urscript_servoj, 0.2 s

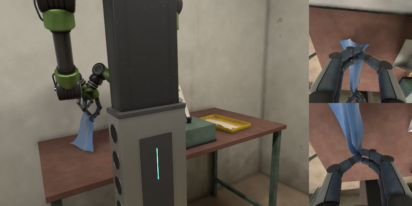R joints -37 1 110 30 -86 132, 385 70 185, 0 -2 -100, -2 -100 2, 0, tips 0 -7 143, 12 8 145, -12 7 144. L joints -10 20 85 39 -95 106, 582 65 186, 2 1 -100, -2 -100 -1, 0, tips 0 2 141, 12 -4 144, -12 -3 144. Torso joints 804. Base. Camera -797 339 474, 86 -47 -20, -49 -87 -4
servoj([-0.6407, 0.0147, 1.9272, 0.5200, -1.4958, 2.3071]) # right
rq_move(255) # right
set_thumb([0.000, -0.007, 0.143]) # right
set_index([0.012, 0.008, 0.145]) # right
set_middle([-0.012, 0.007, 0.144]) # right
servoj([-0.1751, 0.3497, 1.4886, 0.6771, -1.6651, 1.8490]) # left
rq_move(255) # left
set_thumb([0.000, 0.002, 0.141]) # left
set_index([0.012, -0.004, 0.144]) # left
set_middle([-0.012, -0.003, 0.144]) # left
set_torso([0.804])
set_base([0.000, 0.000, 0.0000])

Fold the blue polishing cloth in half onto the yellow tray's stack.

servoj([-0.6082, 0.0080, 2.0299, 0.5471, -1.5823, 2.3200]) # right
set_thumb([0.000, 0.006, 0.137]) # right
set_index([0.012, -0.003, 0.140]) # right
set_middle([-0.012, -0.003, 0.140]) # right
servoj([-0.1946, 0.3680, 1.5586, 0.6878, -1.7250, 1.9252]) # left
rq_move(254) # left
set_thumb([0.000, -0.007, 0.136]) # left
set_index([0.012, 0.004, 0.140]) # left
set_middle([-0.012, 0.004, 0.140]) # left
set_base([0.000, 0.000, 0.0001])
